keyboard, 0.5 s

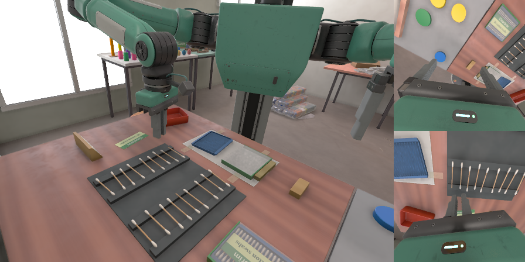R -84 281 490, 0 100 0, -48 0 -88, 11. L 309 139 256, 0 100 0, -94 0 35, 110. Camera 351, 3 49 87, 100 -6 0

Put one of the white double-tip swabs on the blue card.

R> d11 f23 s12 e13
